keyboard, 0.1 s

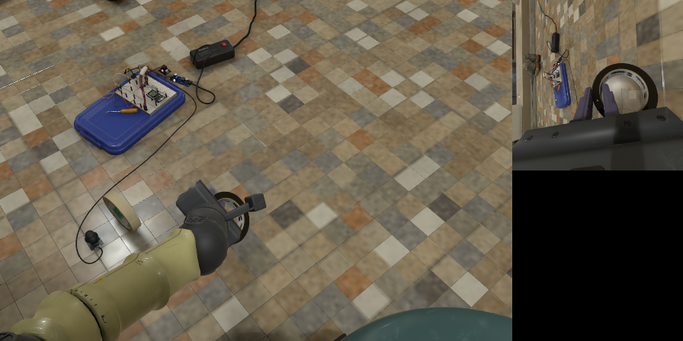R -79 718 468, -1 66 76, 61 60 -52, 18. Camera 841, 0 80 60, 100 0 0

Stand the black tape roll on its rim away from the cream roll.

> a6 r2 s4 j4 x1
